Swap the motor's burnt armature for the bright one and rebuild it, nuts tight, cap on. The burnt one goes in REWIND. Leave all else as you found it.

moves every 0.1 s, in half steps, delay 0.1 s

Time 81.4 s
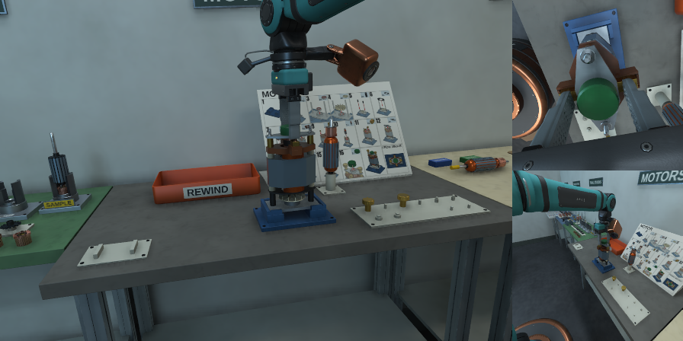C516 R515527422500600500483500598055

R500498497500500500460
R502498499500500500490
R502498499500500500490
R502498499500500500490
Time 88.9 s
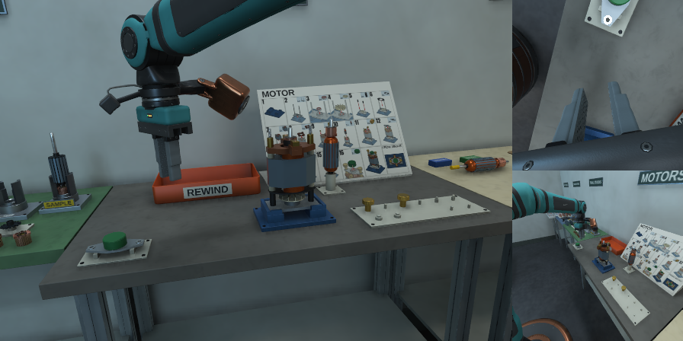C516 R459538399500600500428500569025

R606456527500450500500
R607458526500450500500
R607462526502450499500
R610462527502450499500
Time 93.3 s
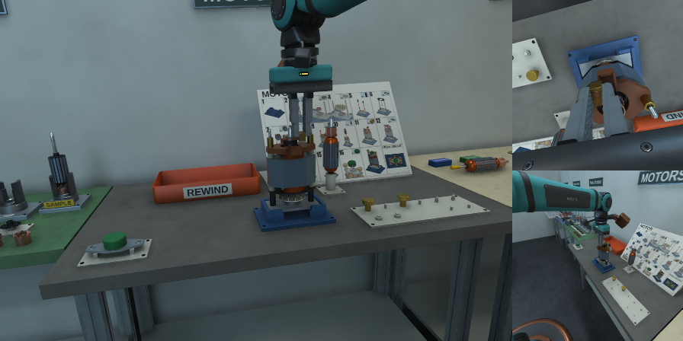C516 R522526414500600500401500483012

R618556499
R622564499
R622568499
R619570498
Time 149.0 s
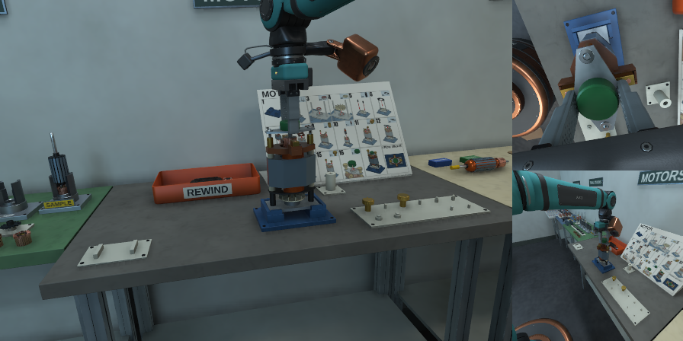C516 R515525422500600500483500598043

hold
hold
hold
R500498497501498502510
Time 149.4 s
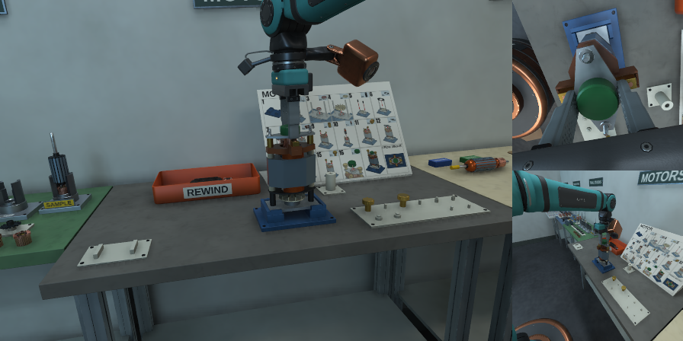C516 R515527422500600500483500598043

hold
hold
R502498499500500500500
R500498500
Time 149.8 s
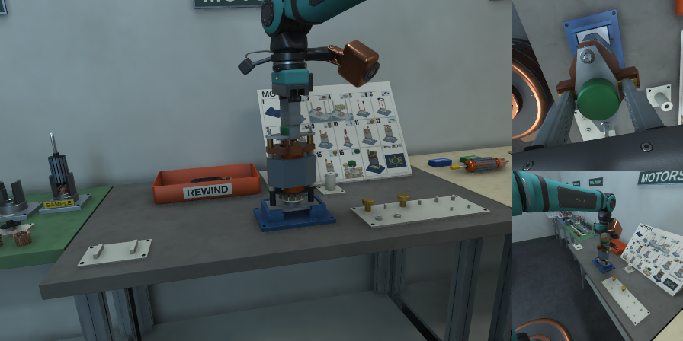C516 R515527422500600500482500598053

hold
hold
hold
R500480497
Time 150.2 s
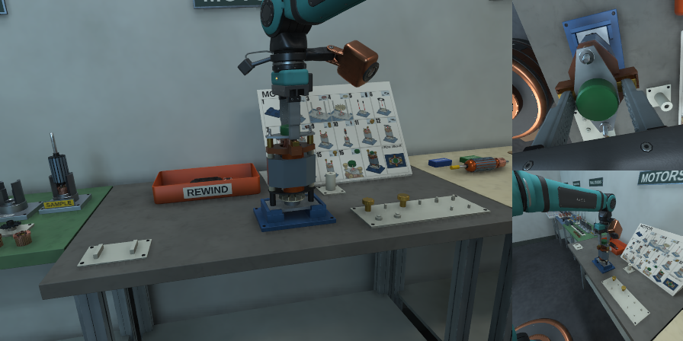C516 R515527422500600500482500598053

R503462498
R510436497500488500500
R523424498500476500482
R546432499500464500500
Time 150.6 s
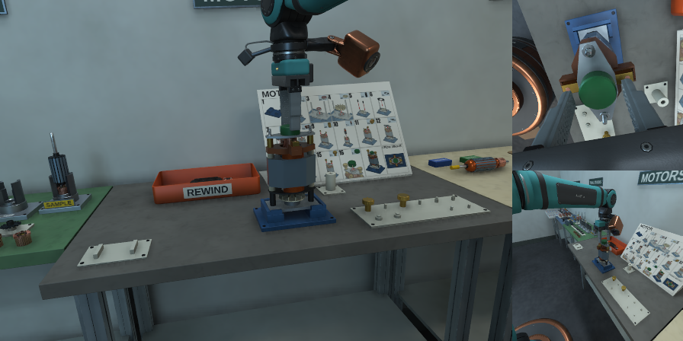C516 R516521422500600500479500598052

R569454500500458500500
R583488499500454500500
R589516500502450499500
R583540499502450499500
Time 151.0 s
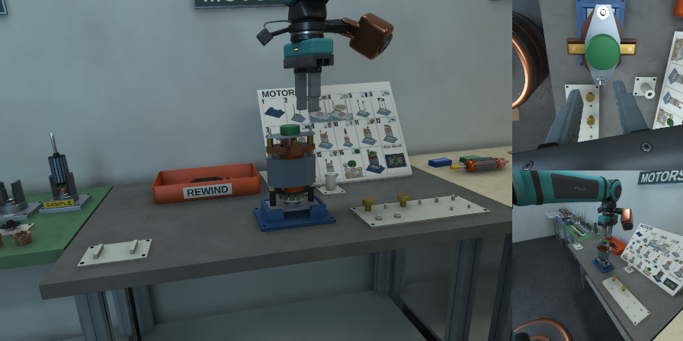C516 R525514422500600500460500592035

R578556498502450499500
R570568499500452500500
R564574501500452500500
R559578500502450499500
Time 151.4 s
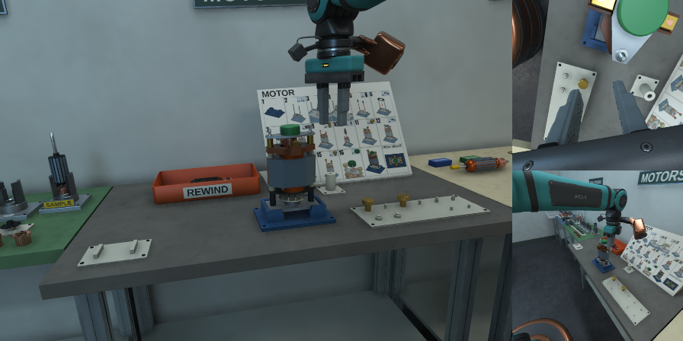C516 R539524422500600500434500575035

R553582499502450499500
R549584497502450499500
R546586499500452500500
R544588500500452500500
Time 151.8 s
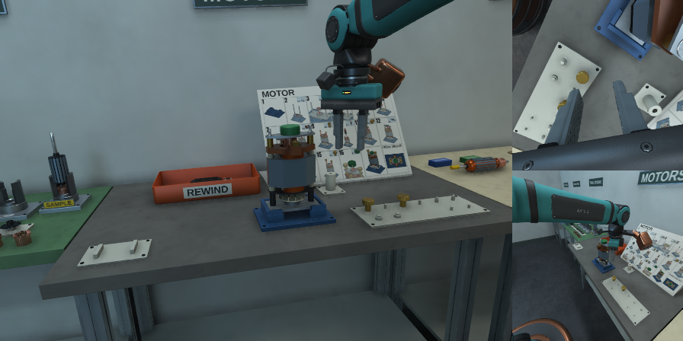C516 R547537423500600500415500553035

R542590500500452500500
R539588499502452499500
R535584497502454499500
R528568497502462499500
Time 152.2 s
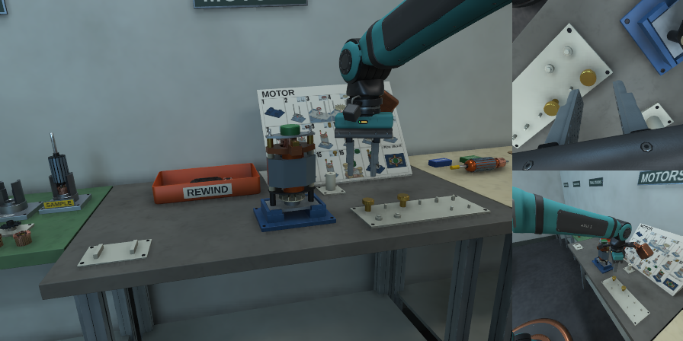C516 R554552423500600500404500528035

R520550498501472502500
R510528497501484502500
hold
hold
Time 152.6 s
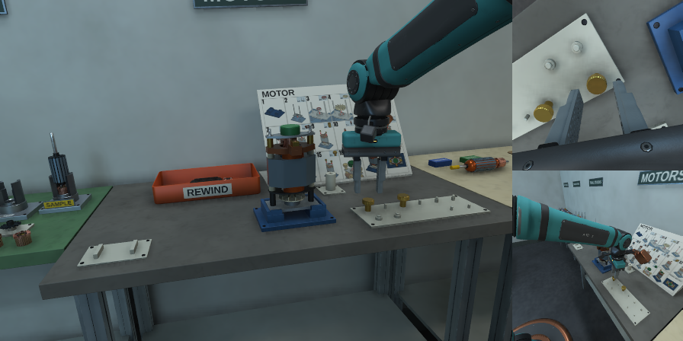C516 R557561423500600500401500513035

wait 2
R502510499
R502522499
R502532499
R500530497
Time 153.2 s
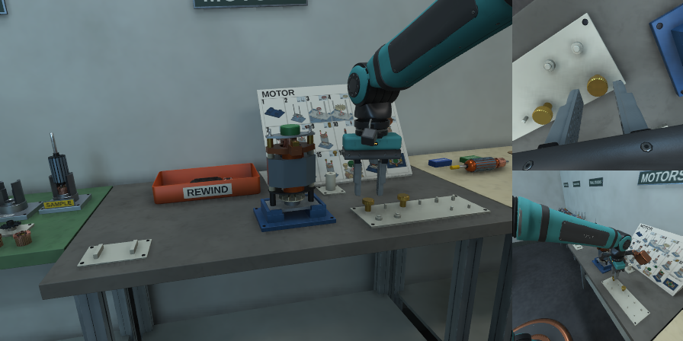C516 R557562423500600500401499513035

R500522497
hold
hold
hold
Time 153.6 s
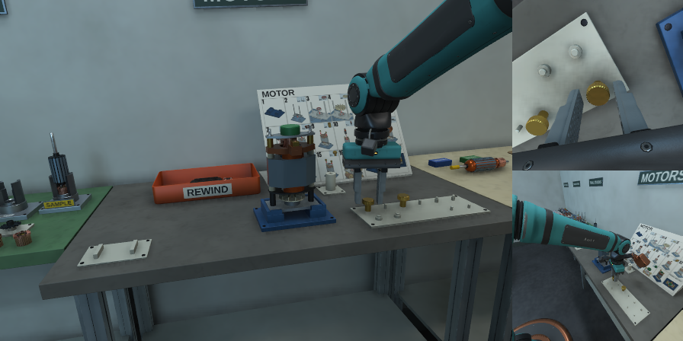C516 R557567423500600500401500513035

R499498498500500500465
hold
hold
hold
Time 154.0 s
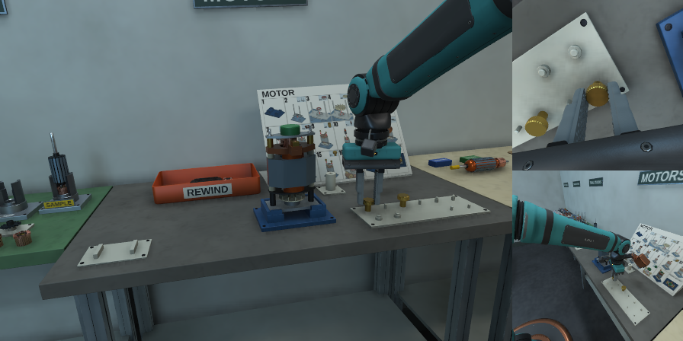C516 R557567423500600500401500513024

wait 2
R500482497502494499500
R499462498502486499500
R492430499500476500500
R483402497500466500500
R468380496500458500500
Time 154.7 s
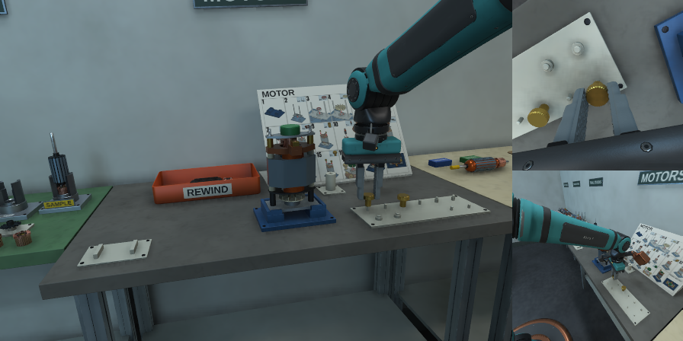C516 R557562423500600500400500507024

R457368494500452500500
R445366495500450500500
R438370496500450500500
R428374495500450500500
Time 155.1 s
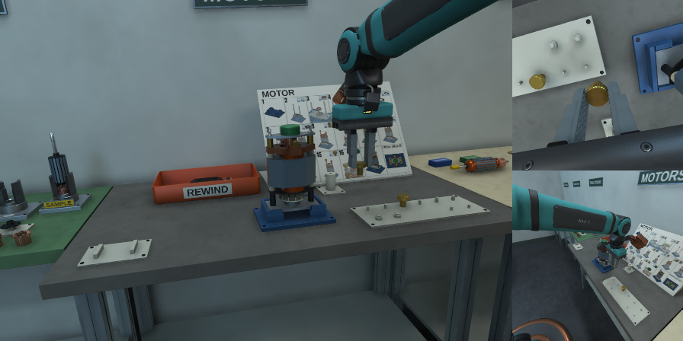C516 R551543422500600500402500482024

R421378493498450501500
R411386493498448501500
R401396492498448501500
R388414492500450500500
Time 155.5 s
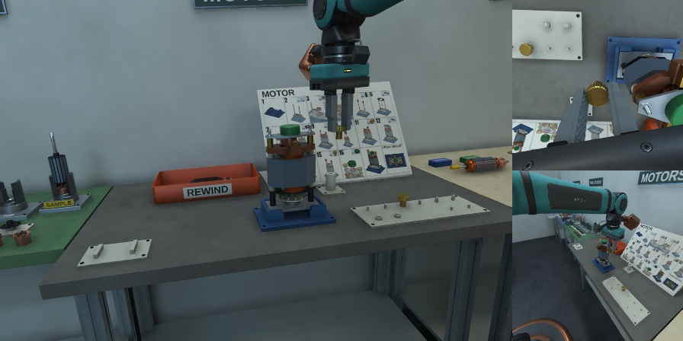C516 R541525422500600500409501458024

R377434493500450500500
R371468492500450503500
R372500493500452503500
R397520493500460503500
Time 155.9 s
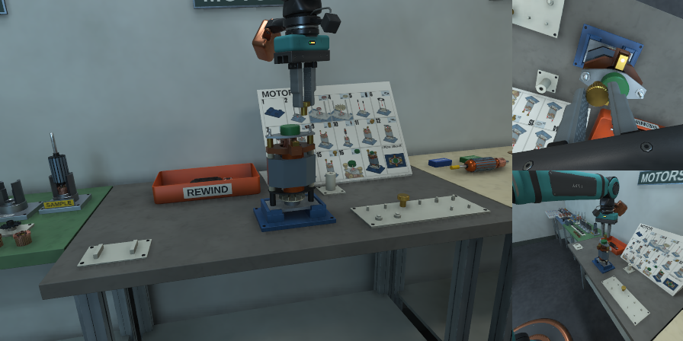C516 R520511421501600500427501431024

R424528493500472500500
R459520495500484500500
hold
R496504498
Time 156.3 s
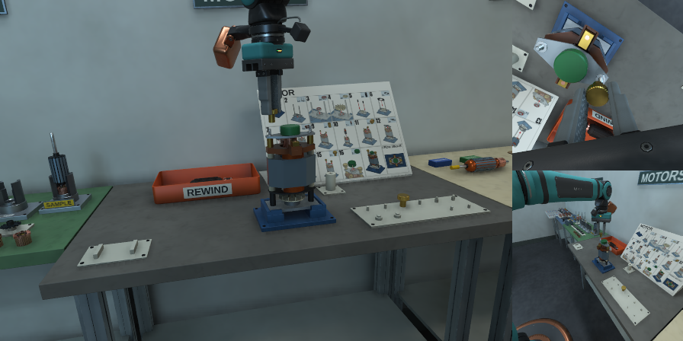C516 R505515420501600500442501419024

hold
hold
hold
hold
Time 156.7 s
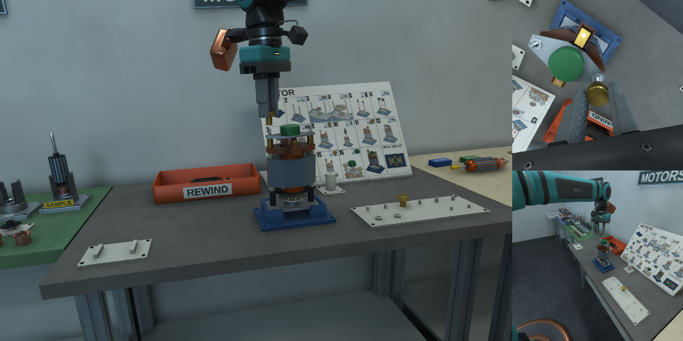C516 R505516420500600500443500418024

R502506499
R502516499
R502522499
R502522499
R502514499
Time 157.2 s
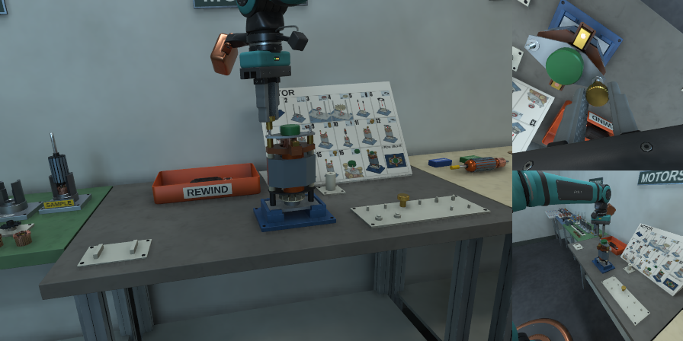C516 R505519420500600500443500418024

hold
hold
hold
R500500497500546500500
R500500497501592502500
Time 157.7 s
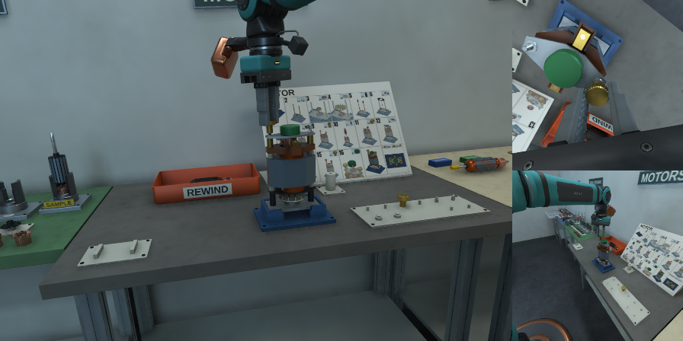C516 R505520420500600500442500418024

R500500497501630502500
R500500497501644502500
R500500497500648500500
R500500497498648501500
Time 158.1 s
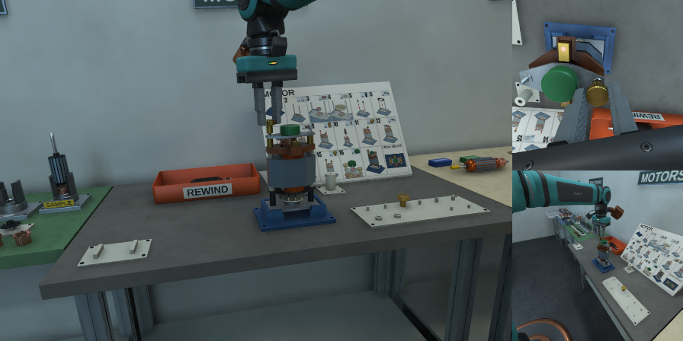C516 R505520420500600500407500463024

R500500497498648501500
R500500497500648500500
R500500497500650500500
R500500497500650500500
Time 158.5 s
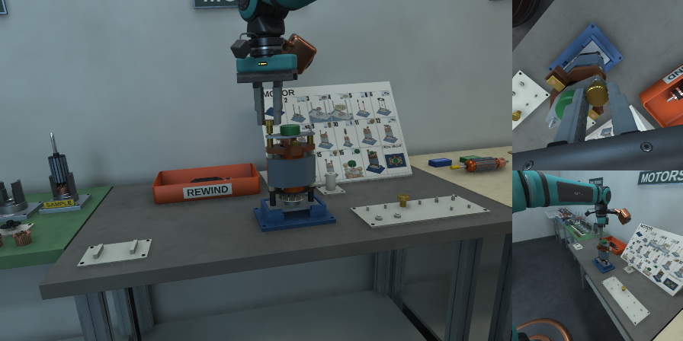C516 R505520420500600500410500543024

R500500497500650500500
R499500498500648500500
R499500498500648500500
R499500498501648502500
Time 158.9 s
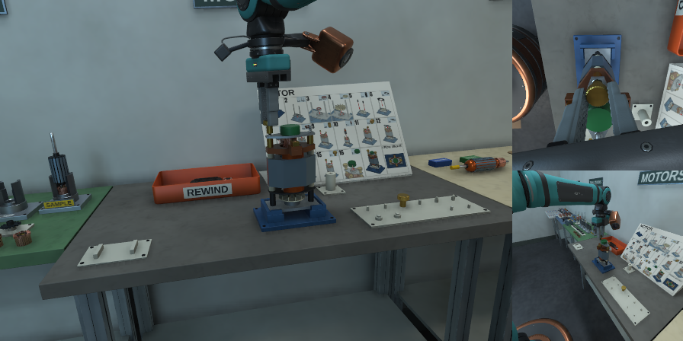C516 R505520420500600500462500592024

R499500498501650502500
R499500498501642502500
R500500500500602500500
R500500500500558500500
